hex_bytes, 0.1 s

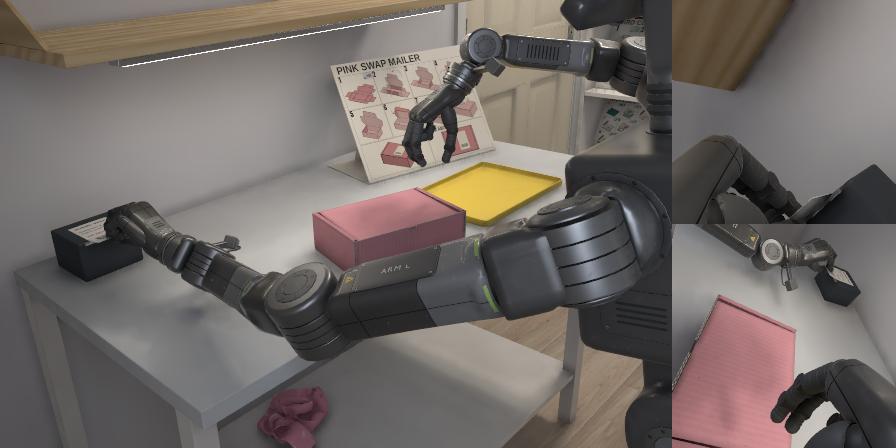R 168 396 1229, 2 100 -9, -97 0 -23, 34, tips 15 22 125, 24 72 125, 6 71 125, -10 40 66, -21 39 60. L -414 467 1091, -82 41 41, 30 91 -29, 0, tips 14 -42 124, 22 -53 126, 4 -51 123, -10 -40 61, -21 -40 55. Base. Camera 549, -2 39 92, 100 5 0

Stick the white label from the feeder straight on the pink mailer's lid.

7FD805802800800800A2C8008008008008008008008008008008008008008008007ED7E27C0800800800FFF8008008008008008008008008008007FF7F47F98037EC800800800
